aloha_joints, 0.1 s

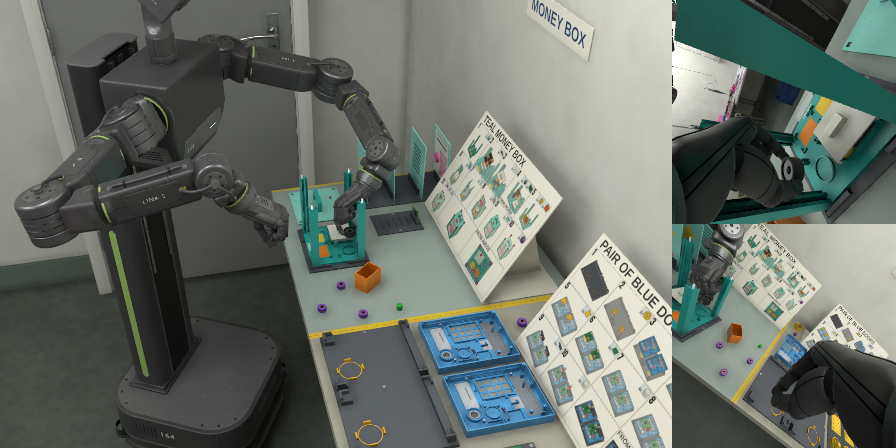R joints 113 92 -103 124 92 -62 5, 430 -328 257, 0 0 -100, 88 48 0, 0, tips 11 34 104, 15 43 105, 5 37 57, -8 35 50, -18 34 46. L joints 76 24 -96 75 126 -66 -122, 490 -3 71, 19 -37 -91, 88 48 -1, 13, tips 13 -22 104, 13 -57 105, 5 -38 52, -8 -36 47, -18 -35 43. Torso joints 728. Base. Camera 893 -1364 1092, -25 78 -58, 96 29 -2
[1.327, 0.419, -1.668, 1.316, 2.197, -1.145, -2.131, 0.16, 0.013, -0.022, 0.104, 0.013, -0.057, 0.105, 0.005, -0.038, 0.052, -0.008, -0.036, 0.047, -0.018, -0.035, 0.043, 1.975, 1.598, -1.796, 2.169, 1.608, -1.076, 0.088, 0.00, 0.011, 0.034, 0.104, 0.015, 0.043, 0.105, 0.005, 0.037, 0.057, -0.008, 0.035, 0.050, -0.018, 0.034, 0.046, 0.728, 0.000, 0.000, 0.000]

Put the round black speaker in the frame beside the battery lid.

[1.276, 0.399, -1.679, 1.265, 2.180, -1.124, -2.180, 0.00, 0.014, -0.035, 0.101, 0.015, -0.045, 0.102, 0.005, -0.038, 0.053, -0.008, -0.036, 0.047, -0.018, -0.035, 0.043, 1.975, 1.599, -1.795, 2.169, 1.609, -1.077, 0.088, 0.00, 0.012, 0.037, 0.103, 0.015, 0.039, 0.104, 0.005, 0.037, 0.057, -0.008, 0.035, 0.050, -0.018, 0.034, 0.046, 0.728, 0.000, 0.000, 0.000]
